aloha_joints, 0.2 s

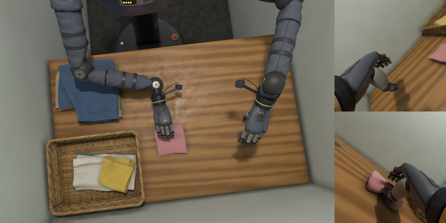R joints 46 10 -89 82 -36 -68 98, 601 62 45, 67 8 -73, 73 9 68, 38, tips 15 20 124, 21 73 125, 4 74 125, -13 74 122, -28 76 109. L joints 69 68 -68 95 79 -38 4, 636 338 238, 29 -12 -95, -88 36 -31, 69, tips 15 -5 124, 21 -89 125, 4 -89 125, -13 -89 122, -28 -91 109. Torso joints 721. Base. Camera 617 47 1169, -9 1 -100, 13 99 0
[1.205, 1.189, -1.189, 1.650, 1.383, -0.660, 0.071, 0.72, 0.015, -0.005, 0.124, 0.021, -0.089, 0.125, 0.004, -0.089, 0.125, -0.013, -0.089, 0.122, -0.028, -0.091, 0.109, 0.800, 0.182, -1.545, 1.433, -0.633, -1.180, 1.715, 0.39, 0.015, 0.020, 0.124, 0.021, 0.073, 0.125, 0.004, 0.074, 0.125, -0.013, 0.074, 0.122, -0.028, 0.076, 0.109, 0.721, 0.000, 0.000, 0.000]

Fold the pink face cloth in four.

[1.205, 1.189, -1.189, 1.649, 1.383, -0.660, 0.070, 0.72, 0.015, -0.005, 0.124, 0.021, -0.089, 0.125, 0.004, -0.089, 0.125, -0.013, -0.089, 0.122, -0.028, -0.091, 0.108, 0.802, 0.178, -1.542, 1.427, -0.631, -1.176, 1.714, 0.43, 0.015, 0.019, 0.124, 0.021, 0.075, 0.125, 0.004, 0.076, 0.125, -0.013, 0.076, 0.122, -0.028, 0.078, 0.109, 0.721, 0.000, 0.000, 0.000]
